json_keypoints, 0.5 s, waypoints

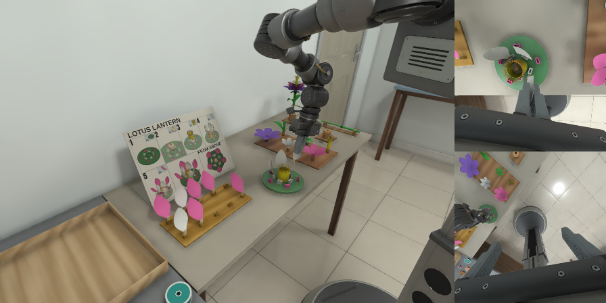R 341 -159 613, 0 0 -100, -20 -98 0, 110. L 421 154 131, -3 19 -98, 9 -98 -19, 5. Base. Camera -318 726 623, 82 -31 -49, -35 -94 0
{"right": {"points": [341.6, -159.0, 733.0, 354.4, -95.2, 613.0, 328.6, -222.6, 613.0]}, "left": {"points": [423.9, 131.3, 248.9, 421.7, 142.1, 128.8, 419.5, 166.7, 133.7]}, "base": [0.0, 0.0, 0.000]}

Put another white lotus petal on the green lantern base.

{"right": {"points": [341.0, -156.6, 733.7, 354.2, -93.3, 613.5, 328.4, -220.7, 613.9]}, "left": {"points": [421.8, 137.7, 213.5, 420.8, 150.5, 93.7, 419.7, 170.6, 97.6]}, "base": [-0.1, 0.0, 0.000]}
